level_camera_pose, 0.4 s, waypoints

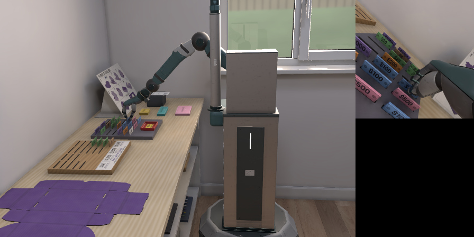R -305 654 2060, -17 98 3, -97 -17 14, 0, tips 15 39 125, 24 55 126, 6 55 126. Base. Camera 698, -1 31 95, 100 4 0
R424664765483598503403483514000t500500500i500500500m500500500 B500500500

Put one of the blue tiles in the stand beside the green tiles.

R423659765483598503403483514000t501509497i499497498m499496498 B501500500
